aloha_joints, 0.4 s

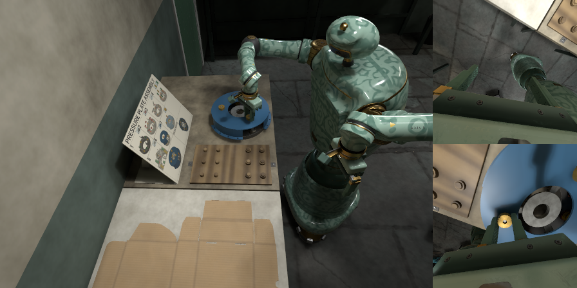R joints 106 27 -86 109 -124 116 17, 455 -79 88, 0 0 -100, 45 -89 0, 27. L joints 43 136 -14 134 164 -96 50, 284 379 221, 0 0 -100, 0 -100 0, 110. Torso joints 237. Base. Camera 661 785 925, -3 -66 -75, -99 14 -8
[0.753, 2.382, -0.238, 2.332, 2.864, -1.675, 0.873, 1.00, 1.847, 0.478, -1.502, 1.909, -2.163, 2.016, 0.300, 0.25, 0.237, 0.000, 0.000, 0.000]

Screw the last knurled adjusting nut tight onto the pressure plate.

[0.752, 2.383, -0.234, 2.331, 2.867, -1.676, 0.873, 1.00, 1.737, 0.465, -1.377, 1.900, -2.322, 2.178, 1.155, 0.16, 0.237, 0.000, 0.000, 0.000]
